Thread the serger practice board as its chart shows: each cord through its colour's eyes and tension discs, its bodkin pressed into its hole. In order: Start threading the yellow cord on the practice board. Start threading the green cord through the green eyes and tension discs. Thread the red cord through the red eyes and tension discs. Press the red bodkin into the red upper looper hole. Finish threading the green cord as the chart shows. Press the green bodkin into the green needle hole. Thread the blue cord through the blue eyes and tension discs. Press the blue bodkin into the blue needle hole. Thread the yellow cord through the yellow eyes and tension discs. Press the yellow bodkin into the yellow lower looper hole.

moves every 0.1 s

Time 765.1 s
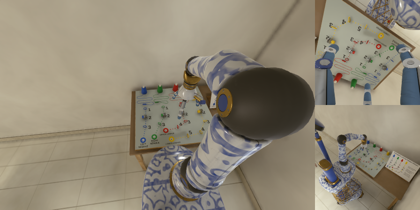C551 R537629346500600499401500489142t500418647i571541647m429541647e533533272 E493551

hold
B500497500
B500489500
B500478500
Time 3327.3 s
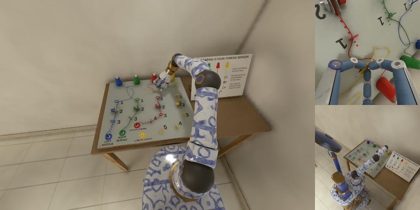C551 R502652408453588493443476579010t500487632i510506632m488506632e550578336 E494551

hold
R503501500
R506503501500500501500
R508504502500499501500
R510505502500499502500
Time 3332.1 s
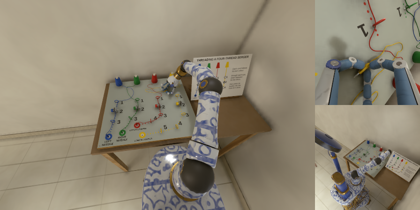C551 R515663410448585490442473577016t500484632i512507632m485508632e557588339 E494551

Rm498501501
hold
hold
Rt500496501i502501500m497502501
hold
Rt500496501
hold
Rt500497501
Rm498500500
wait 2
R500500500t500498502
hold
Rt500499501m500499500
Rm502499500
R500500500500500500500t500500501
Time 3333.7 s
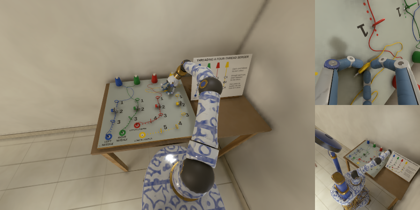C551 R515662410448585490442474577021t500480633i514508632m483509632e557588339 E494551

hold
Rm501500500
Rt500501500m501500500
Rt500498499i503502500m498501500
hold
Rt500497500i503502501
Rt500497500m499501500
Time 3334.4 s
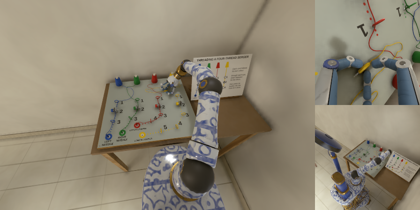C551 R515662410448585490442473577025t500479632i517510632m482510632e557588339 E494551

hold
hold
Rt500499501
hold
Rt500500501
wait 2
R500499500
R500498500501500499500
R500495500501500497500t500501500
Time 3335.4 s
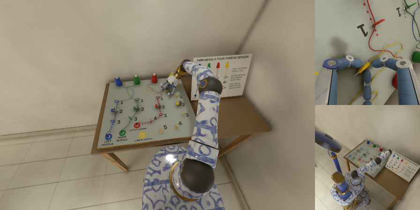C551 R515662410448585490442474577027t500478633i518510633m482510632e557587338 E494551

R500492500501500496500
R499490500501500494500
R499489500501500492500
R499487500502500490500
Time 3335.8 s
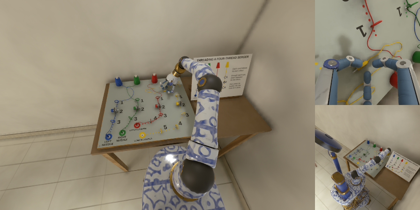C551 R515658410456589492440478577026t500479633i518510633m482510632e554583338 E494551

R499487499502500489500
R498488499502500489500
R498490500502500490500
R499494500501500494500
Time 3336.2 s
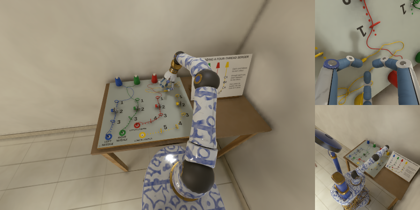C551 R515653410471595495437485576026t500479633i518510633m482510632e547576336 E494551

hold
hold
hold
R502498500499506498500t500503500i498498500m502499500
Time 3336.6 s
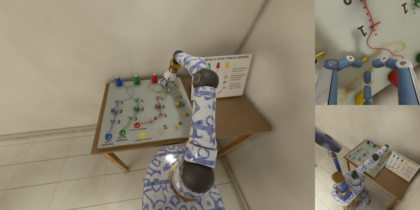C551 R515653410472596495437486576026t500479633i518510633m482510632e547576336 E494551

R504497500497513496500t500505500i496497500m504498500
R504498500496516496500t500505500i496497500
R505501501496517496500t500504500i496498500m504498500
R506502501497517496500t500501499i497499499m502499499
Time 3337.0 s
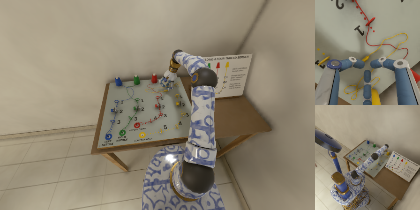C551 R517652411477597495455493589016t500484633i514508633m485508632e544574335 E494551

R505502500497517496500t500501499i497499498m502499499
R505502500497518496500t500500499i499500500m501500500
R505503501497518496500t500501499i498499499m502499499
R505503501498517496500t500501500
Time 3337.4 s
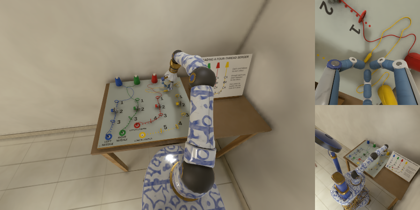C551 R520654411482598497480500598013t500485632i512507632m487508632e542573335 E494551

R505503501498517496500t500500501i501500501m500500501
R505503500498517496500t500501500i499499500m501499500
R505503500498517496500t500500501i502501501m500500501
R505503500498517496500
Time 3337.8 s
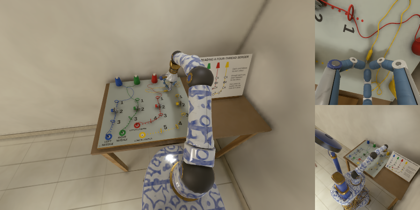C551 R522655411487599498506503600011t500486632i511506632m488507632e540572334 E494551

R505503501499517496500
R505504501499517496500
R505503500499516496500
R503502500500510498500
